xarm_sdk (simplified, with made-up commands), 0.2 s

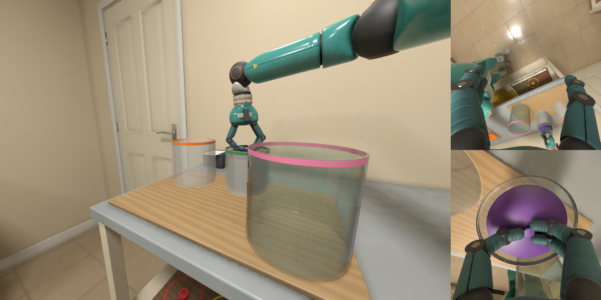R 543 -386 994, -4 -7 -100, -51 -86 8, 8, tips 0 -11 129, 12 14 131, -12 15 131. L 388 268 1271, 0 0 -100, 100 -8 0, 126, tips 0 75 145, 12 -74 147, -12 -74 147. Base. Head -35 10. Camera 185 -54 1086, 81 -56 -18, -57 -82 0
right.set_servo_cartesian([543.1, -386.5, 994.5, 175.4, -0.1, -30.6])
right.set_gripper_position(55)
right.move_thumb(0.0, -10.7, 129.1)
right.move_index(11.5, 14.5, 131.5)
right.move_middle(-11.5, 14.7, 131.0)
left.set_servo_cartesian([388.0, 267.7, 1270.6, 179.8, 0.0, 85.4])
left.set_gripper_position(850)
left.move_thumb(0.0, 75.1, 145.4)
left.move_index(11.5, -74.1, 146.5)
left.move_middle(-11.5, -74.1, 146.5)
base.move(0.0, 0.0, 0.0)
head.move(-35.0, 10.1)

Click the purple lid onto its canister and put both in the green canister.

right.set_servo_cartesian([542.6, -386.1, 995.3, 175.3, -0.1, -30.6])
right.set_gripper_position(0)
right.move_thumb(0.0, 5.0, 117.3)
right.move_index(11.5, -1.5, 121.4)
right.move_middle(-11.5, 0.1, 121.4)
left.set_servo_cartesian([387.6, 268.1, 1270.8, 179.7, 0.1, 85.4])
base.move(-0.2, -0.1, 0.0)
